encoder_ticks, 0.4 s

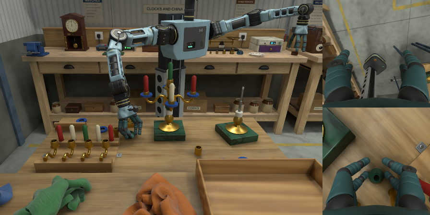R joints 78 99 -114 79 -59 37 -136, 363 -626 29, 40 5 -91, 14 -99 0, 25, tips 19 -21 131, 19 20 130, -19 26 132, -19 -26 132. L joints 120 53 -114 55 -76 101 -47, 534 472 331, 0 0 -100, 69 -73 0, 112, tips 19 66 131, 19 -66 131, -19 -66 131, -19 66 131. Torso joints 678. Base. Camera 1147 -1086 574, -71 57 -42, 62 79 1
2936,3173,753,2944,1376,2464,497,25,19,-21,131,19,20,130,-19,26,132,-19,-26,132,3414,2656,754,2674,1178,3193,1509,112,19,66,131,19,-66,131,-19,-66,131,-19,66,131,678,0,0,2048

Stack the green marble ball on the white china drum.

3002,3177,700,2943,1357,2472,505,28,19,-22,131,19,23,131,-19,19,130,-19,-19,131,3411,2656,760,2674,1175,3195,1510,112,19,66,131,19,-66,131,-19,-66,131,-19,66,131,678,0,0,2048
